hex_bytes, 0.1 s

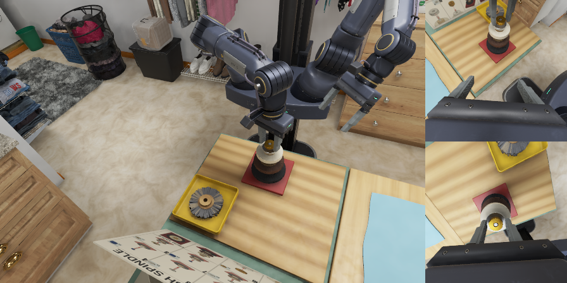R 97 585 510, 0 100 0, -70 0 72, 41. L 297 565 577, -54 82 -18, -32 0 95, 98. Base. Camera 752, -9 74 67, 99 12 0

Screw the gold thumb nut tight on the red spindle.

8047FB7F97F37EC51EA088008008008008008001C8800800800
